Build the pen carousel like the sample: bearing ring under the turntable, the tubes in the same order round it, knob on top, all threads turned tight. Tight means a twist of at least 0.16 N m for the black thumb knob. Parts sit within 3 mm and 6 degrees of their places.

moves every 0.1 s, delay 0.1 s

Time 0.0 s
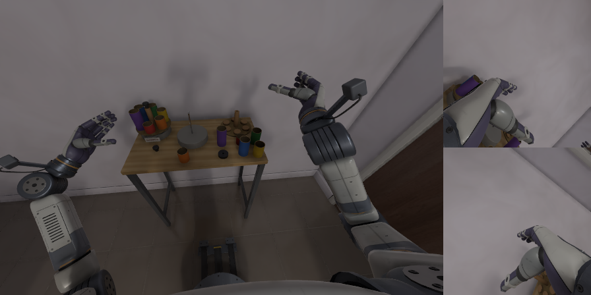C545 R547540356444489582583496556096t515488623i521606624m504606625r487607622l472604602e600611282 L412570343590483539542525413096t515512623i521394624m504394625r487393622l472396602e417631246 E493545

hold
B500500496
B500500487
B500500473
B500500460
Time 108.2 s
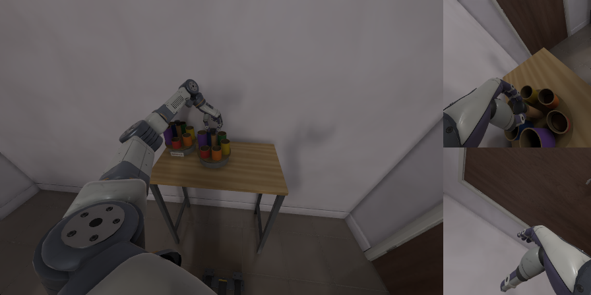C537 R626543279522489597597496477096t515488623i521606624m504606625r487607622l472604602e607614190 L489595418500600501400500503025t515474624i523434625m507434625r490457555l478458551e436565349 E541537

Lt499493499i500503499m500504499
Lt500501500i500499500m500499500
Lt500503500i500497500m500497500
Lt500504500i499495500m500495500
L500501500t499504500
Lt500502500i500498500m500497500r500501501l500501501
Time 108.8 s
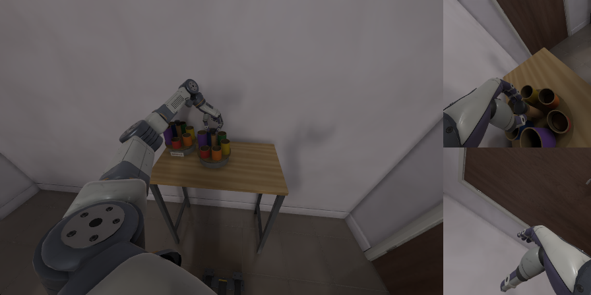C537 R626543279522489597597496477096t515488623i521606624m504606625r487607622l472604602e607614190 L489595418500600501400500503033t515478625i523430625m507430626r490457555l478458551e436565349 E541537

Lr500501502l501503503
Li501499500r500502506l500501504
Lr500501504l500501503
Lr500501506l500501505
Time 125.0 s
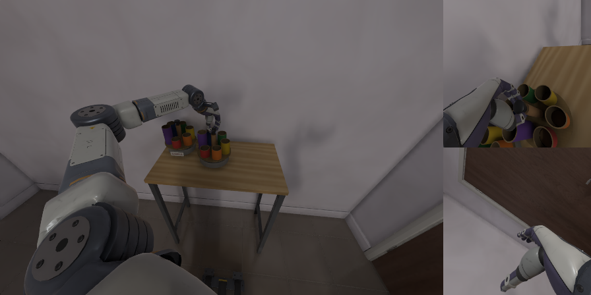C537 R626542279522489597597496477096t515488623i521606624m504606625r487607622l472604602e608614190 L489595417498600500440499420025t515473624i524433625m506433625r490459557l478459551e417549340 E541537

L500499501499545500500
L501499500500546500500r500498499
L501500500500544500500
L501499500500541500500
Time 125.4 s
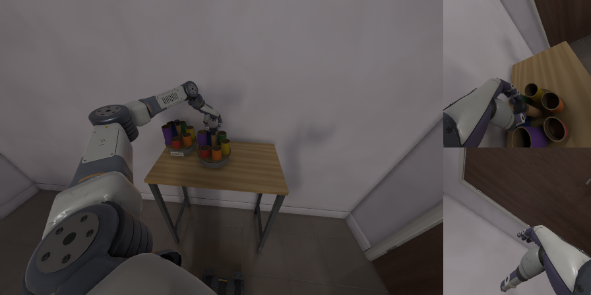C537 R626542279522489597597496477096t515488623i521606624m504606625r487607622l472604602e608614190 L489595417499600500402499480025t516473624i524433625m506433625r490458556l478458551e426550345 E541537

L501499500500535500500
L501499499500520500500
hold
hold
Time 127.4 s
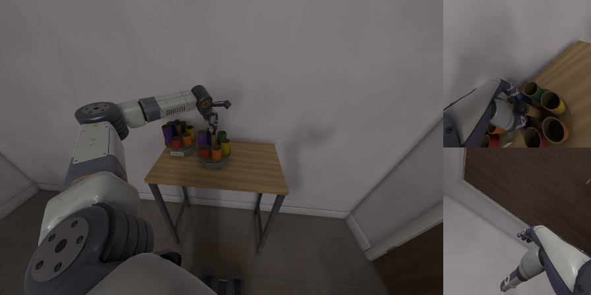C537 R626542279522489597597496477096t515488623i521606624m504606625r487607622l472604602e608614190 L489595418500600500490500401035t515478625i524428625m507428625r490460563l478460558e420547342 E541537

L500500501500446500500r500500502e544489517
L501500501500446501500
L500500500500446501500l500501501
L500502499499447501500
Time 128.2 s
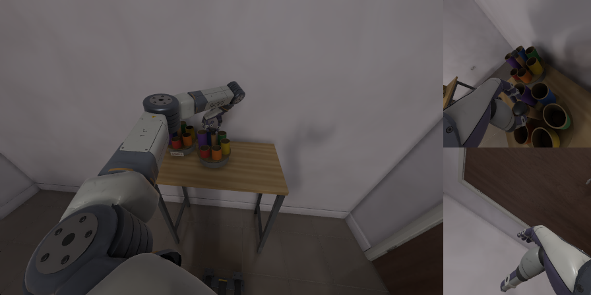C537 R626542279522489597597496477096t515488623i521606624m504606625r487607622l472604602e608614190 L489595418500600501599500488035t515478625i524428625m507428625r490460566l479461559e460545352 E541537

L501501499499487500500
L499500500500497500500
hold
hold
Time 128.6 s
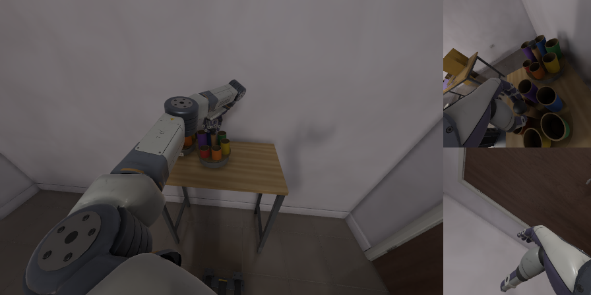C537 R626543279522489597597496477096t515488623i521606624m504606625r487607622l472604602e607614190 L489595417499600501599500517035t515478625i524428625m507428625r490460566l479461559e471547352 E541537

Lt500498500m500501500
L500500500500501500500t500494500i500504500m500505500
L500500500500502500500
L500499501500503500500t500498500m500505500e499495500
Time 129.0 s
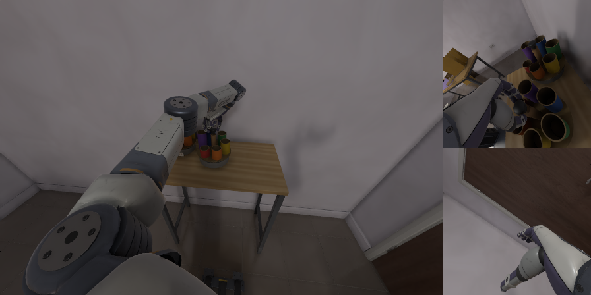C537 R626543279522489597597496477096t515488623i521606624m504606625r487607622l472604602e607614190 L489595417499600501599500516032t515476625i524429625m507430625r490460566l479461559e470547352 E541537

L500500501500505500500t500501499i500504500m500502500
L500500500500515500500m499500500
L500500500499531500500t500498499i500499500m500501499
L499500501499542500500t500490498i499502499m500504498r500500499l500500499
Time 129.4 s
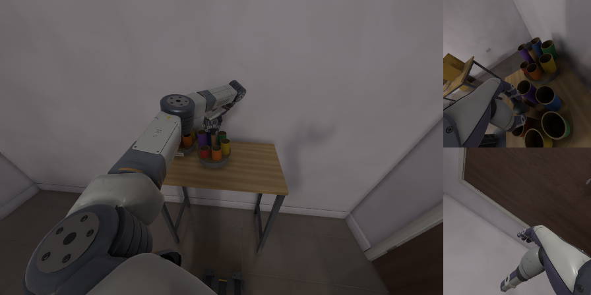C537 R626543279522489597597496477096t515488623i521606624m504606625r487607622l472604602e607614190 L489595418499600501600501505029t515476624i524433625m506433626r490460566l479461559e466545352 E541537

L499500500500548500500t501485497i499505499m500507498r500500497l501500497e448491495
L500500500500551500500t500485497m500507498
L499500500500553500500t500484496i500506499m500508498r500500497l501499497
L499500500500552500500t500483496i499507498m500509497r500500497l501499497
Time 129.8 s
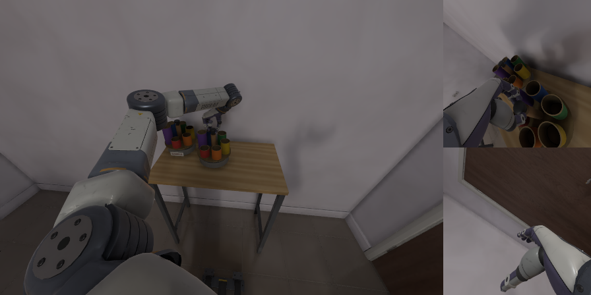C537 R626542279522489597597496477096t515488623i521606624m504606625r487607622l472604602e607614190 L489595418499600500580501440025t516474624i523433625m506433625r490460563l479461557e445542350 E541537

L499500500499552500500t500482495e454504485
L499500500499552500500i499507498r500500497l500500498
L499500500500552500500t499482495l500500498
L499500501500552499500r499499497l500500498
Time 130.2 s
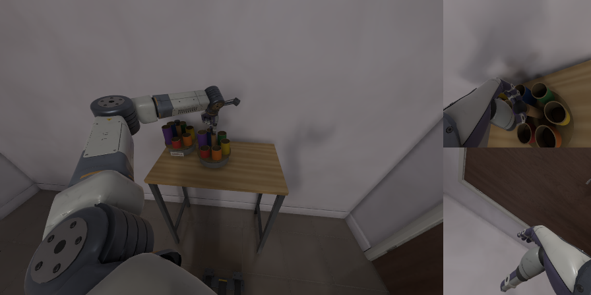C537 R626543279522489597597496477096t515488623i521606624m504606625r487607622l472604602e607614190 L490595417499600500515500401025t517473624i524433625m506433625r491460560l479460554e425545344 E541537

L499500501499548499500
L499500501500544499500
L500500501500542500500r500499499l500499499
L500500501499542500500
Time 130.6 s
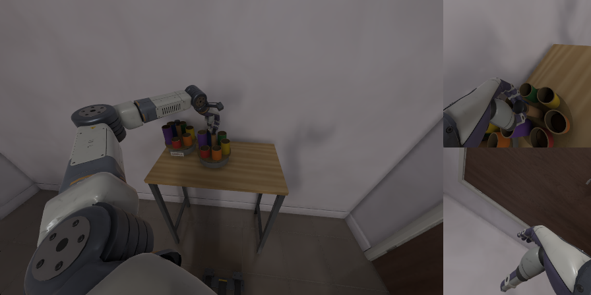C537 R626543279522489597597496477096t515488623i521606624m504606625r487607622l472604602e608614190 L490595417499600501446500416025t517473624i524433625m506433625r490459558l479460552e417549340 E541537

L500500501499543500500
L500500501500544500500r500499499l500499499
L500500501500545500500
L500500501500543500500
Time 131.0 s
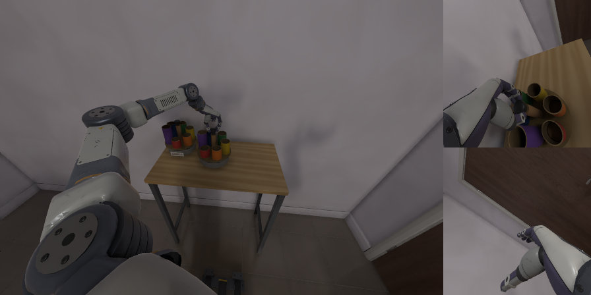C537 R626543279522489597597496477096t515488623i521606624m504606625r487607622l472604602e608614190 L489595418499600501406499465025t517473624i524433625m506433625r490458557l478459551e422551343 E541537

L500500501499541500500
L500500501499535500500
L501500500500520500500t498483495r500499499
hold
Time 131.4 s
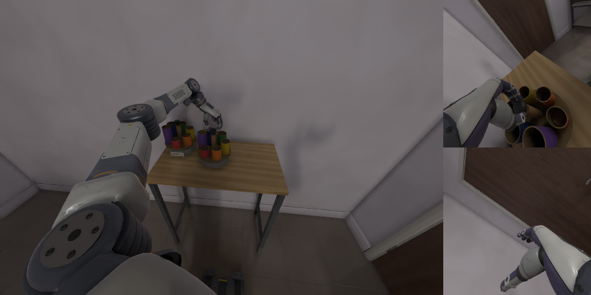C537 R626543279522489597597496477096t515488623i521606624m504606625r487607622l472604602e607614190 L489595418500600500403500523025t517473624i524433625m506433625r490458556l478458551e441552350 E541537

hold
hold
L500500500500498501500t498489497i499505499m500506498
L500500500500494501500t500497500i500501500m500501500
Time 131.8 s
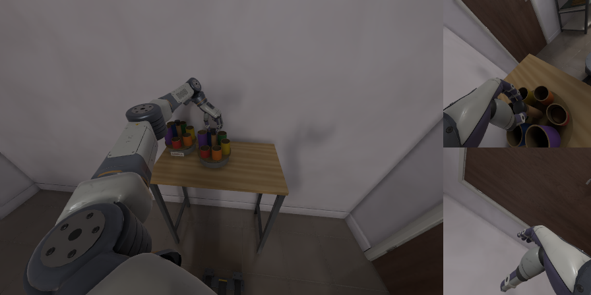C537 R626543279522489597597496477096t515488623i521606624m504606625r487607622l472604602e608614190 L490595418500600501404500528025t517473624i524433625m506434625r490457556l478458550e444552351 E541537

L500500501500480501500t500501500i500498500m500498500
L500500501500466500500t501503500i500496500m500496500e453497485
L499501500500459499500t501503500i500496500m500496500
L499501499500456499500
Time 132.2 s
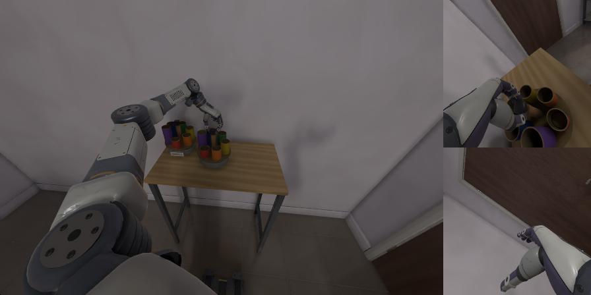C537 R626543279522489597597496477096t515488623i521606624m504606625r487607622l472604602e607614190 L489595418499600501400499500030t516476625i524431625m506431625r490457556l478458550e432551348 E541537

L500500499501455500500t499501500r500501502l500501501
L501499499501457500500m500499500r500502506l501502505
L501499500501457499500r500501504l500501504
L501500500500458499500r500503504l501501506
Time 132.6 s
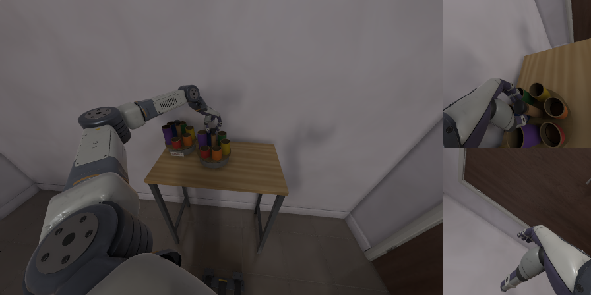C537 R626543279522489597597496477096t515488623i521606624m504606625r487607622l472604602e607614190 L489596418498600501420499440034t516478625i524429625m507429626r490458558l478460552e418551341 E541537

L500501500500457499500t499501500r500501505e502494501
L500500501500456500500l501501504
L500500501500452500500r500499503l500500502
L501500501501448500500l500500501e529490514
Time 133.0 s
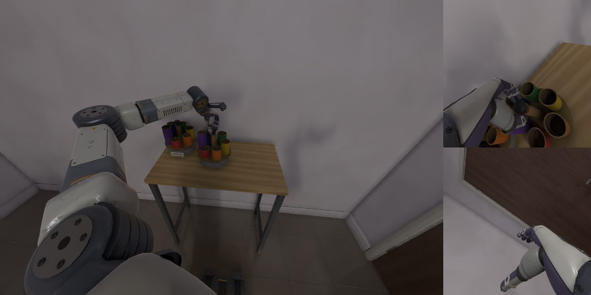C537 R626543279522489597597496477096t515488623i521606624m504606625r487607622l472604602e607614190 L489596417499600500471500404035t515478625i524429625m507428626r490460564l479461558e418549341 E541537

L501500501501446500500
L500499501500447500500
L500500500499447500500
L500501500499446501500e554494514
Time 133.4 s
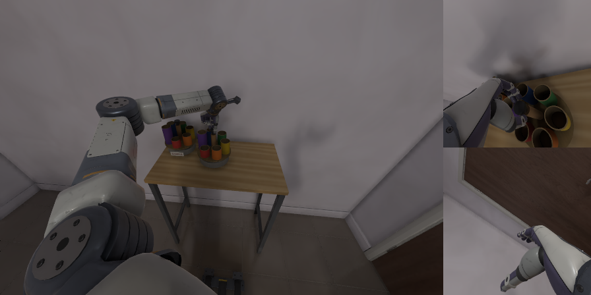C537 R626542279522489597597496477096t515488623i521606624m504606625r487607622l472604602e608614190 L489595418500600501546501411035t515478625i524429625m507428626r491460565l479461559e432545347 E541537

L500501499500446501500
L501500499500448501500
L501501499499452500500
L501501499499456500500
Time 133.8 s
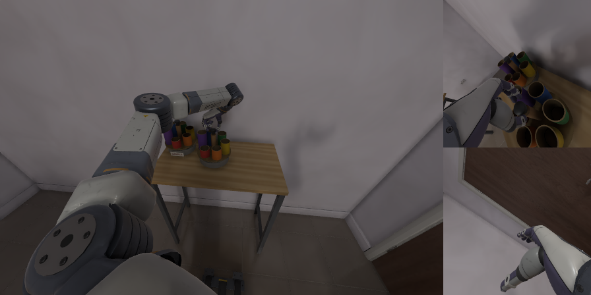C537 R626543279522489597597496477096t515488623i521606624m504606625r487607622l472604602e607614190 L489595418499600501595501470035t515478625i524429625m507428626r491460565l479461559e454545352 E541537

L500501499500468500500e542503499
L500500499500485500500
hold
L499500500
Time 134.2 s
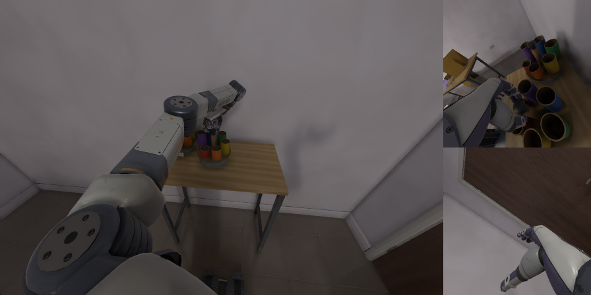C537 R626543279522489597597496477096t515488623i521606624m504606625r487607622l472604602e607614190 L489596417499600501599501516035t515478625i524429625m507428626r491460565l479461559e470547352 E541537

L500501500500500500500
hold
hold
L500500500500501500500t500494500i500505500m500506500
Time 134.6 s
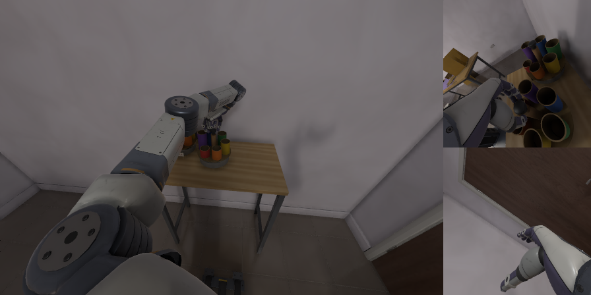C537 R626543279522489597597496477096t515488623i521606624m504606625r487607622l472604602e607614190 L489596417499600501599501517035t515478625i524429625m507428626r491460565l479461559e471547352 E541537

L499499501500502500500
L499499501500503500500t500495500i500505500m500506500
L500500501500504500500t500500499i500505500m500501500
L500500501500514500500t500495499i499501500m500503499
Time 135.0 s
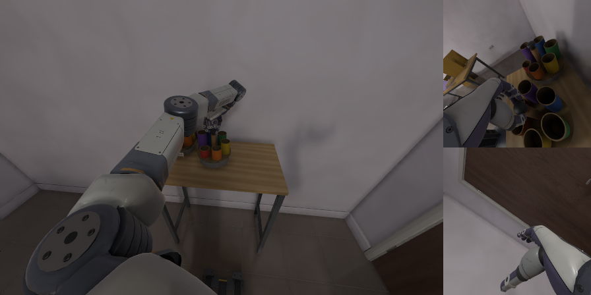C537 R626543279522489597597496477096t515488623i521606624m504606625r487607622l472604602e607614190 L489596418499600500599501514028t515475625i524433625m506433626r491460565l479461559e470547352 E541537

L500500500500529500500t501487497i499504499m500506498r500500499l500500498
L500500500500540500500t502481495i498507497m499509496r500500497e452490498
L499500500500547500500t501480494i499509497m499510496l501500497
L499500500499551500500r499500497
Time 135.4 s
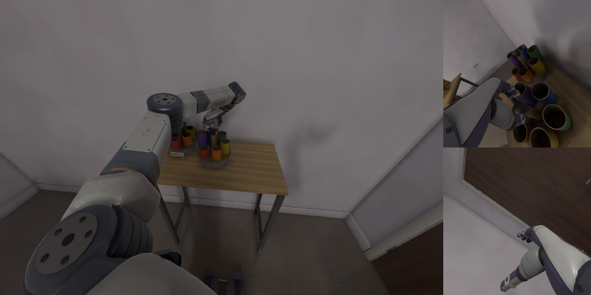C537 R626543279522489597597496477096t515488623i521606624m504606625r487607622l472604602e607614190 L489596418499600501597501477025t515474624i524434625m506434626r491460564l479461558e457544352 E541537

L499500500499552500500r499500497l501499498e447499489
L499500500500553500500l500500498
L499500500500553500500r500500497l500500498
L499500501499553500500e458506484
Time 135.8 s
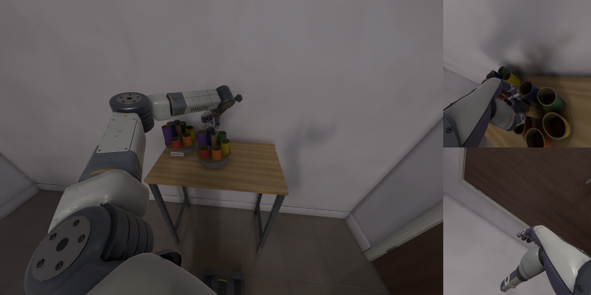C537 R626543279522489597597496477096t515488623i521606624m504606625r487607622l472604602e607614190 L489596418499600500561501421025t516473624i524434625m505434625r490460561l479460555e435544348 E541537

L499500501499552500500t499481495r500499497l500499498
L499500500500552500500
L499500501500549499500
L499500501500544499500r500499499l500499498
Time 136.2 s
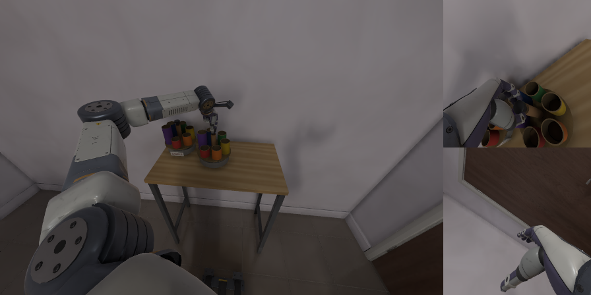C537 R626542279522489597597496477096t515488623i521606624m504606625r487607622l472604602e608614190 L489595417498600500478500403024t516473624i524434625m505434625r490459558l478460553e419547342 E541537

L499500501500541499500
L500500501499540500500
L500500501499541500500r500499499
L500499501499543500500
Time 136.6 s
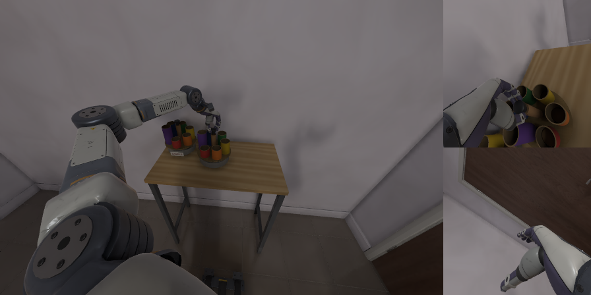C537 R626542279522489597597496477096t515488623i521606624m504606625r487607622l472604602e608614190 L489595417499600501425499434024t515473624i524434625m505434625r490458557l478459551e417550341 E541537

L500499501500544500500
L500500501500544500500
L500499501499542500500
L500499501499537500500
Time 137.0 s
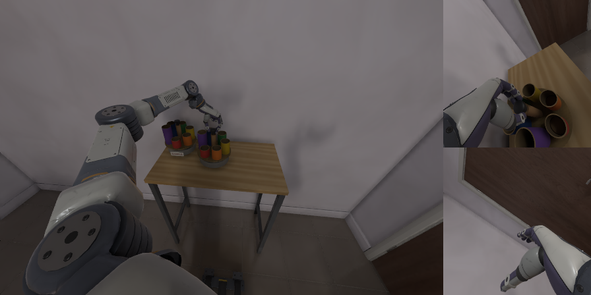C537 R626542279522489597597496477096t515488623i521606624m504606625r487607622l472604602e608614190 L489595418499600501400499493024t516473624i524434625m505434625r490458556l478459551e429551347 E541537

L501499501499523500500t498482495
hold
hold
L500499500500500500500
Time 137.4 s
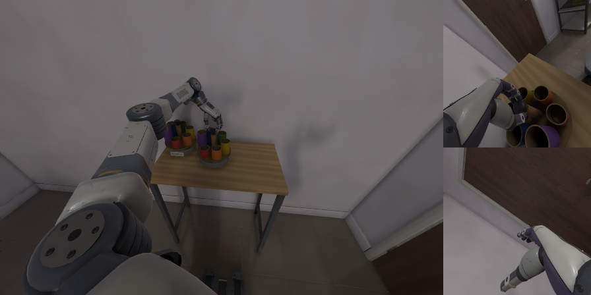C537 R626542279522489597597496477096t515488623i521606624m504606625r487607622l472604602e607614190 L489595418499600500404499528025t516473625i524434625m506434625r490458556l478459551e445551351 E541537

hold
hold
L501500500500498500500t498486496i499507498m501507497
L501500500500494500500t499495499i500502499m500502499
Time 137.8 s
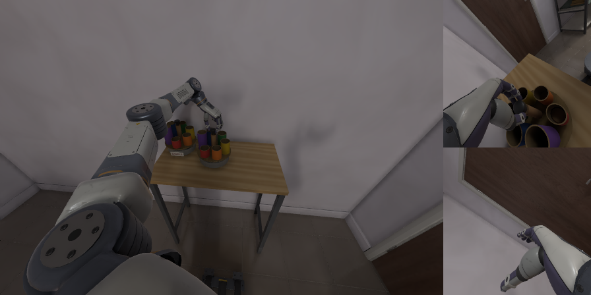C537 R626542279522489597597496477096t515488623i521606624m504606625r487607622l472604602e608614190 L489595418500600501404499529025t515473625i524434625m505434625r490458556l478459551e445551351 E541537

L500500501500480501500t500501500i500499500m500499500
L500500501500465500500t500503500i500496500m499497500e452497486
L499500500500458499500t501504500i500495500m499495500
L499500499500457499500
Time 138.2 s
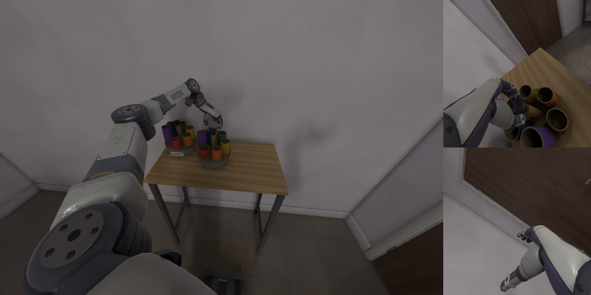C537 R626543279522489597597496477096t515488623i521606624m504606625r487607622l472604602e607614190 L489595418499600501400499500029t514476625i524432625m506432625r490458556l478459551e432551348 E541537

L500500499501456500500i500499500m500498500r500501502l500501502
L501500499501457500500t500501500m501499500r500501504l500501503
L501500500501456499500i499500501m501500500r500503505l501502506
L501500500500457499500t499500500r500501506l501500504
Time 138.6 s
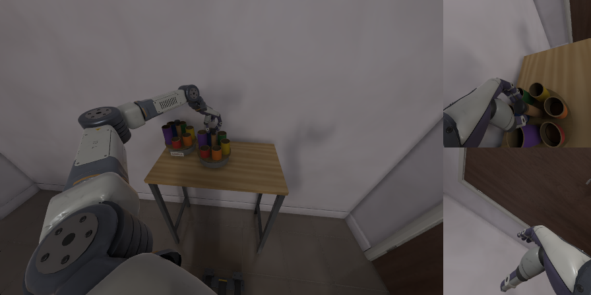C537 R626543279522489597597496477096t515488623i521606624m504606625r487607622l472604602e608614190 L489596418498600501420499441035t516479625i524429625m505428625r490458558l478460552e418551341 E541537

L500500500500457499500l500500502e502494501
L501500501500456500500r500499503l500500502
L501500501500452500500r500500502
L501500500500448500500r500500502e527491513
